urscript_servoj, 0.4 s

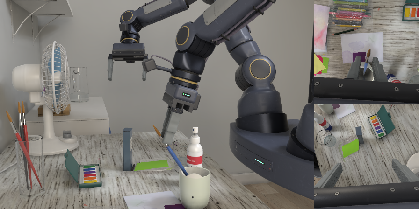R joints 10 19 -17 84 17 74 75, 472 -331 275, 15 48 -87, 96 -29 0, 108. L joints 11 31 41 118 116 -51 -113, 434 99 169, 29 -1 -96, -5 -100 0, 24. Torso joints 474. Camera 601 796 357, -20 -97 -16, -98 20 0
servoj([0.1773, 0.3249, -0.2917, 1.4739, 0.3052, 1.2996, 1.3171]) # right
rq_move(4) # right
servoj([0.1930, 0.5451, 0.7243, 2.0531, 2.0226, -0.8867, -1.9704]) # left
rq_move(199) # left
set_torso([0.474])

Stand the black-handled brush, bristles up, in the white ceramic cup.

servoj([0.2150, 0.4553, 0.7996, 2.0203, 2.1519, -0.9517, -2.0560]) # left
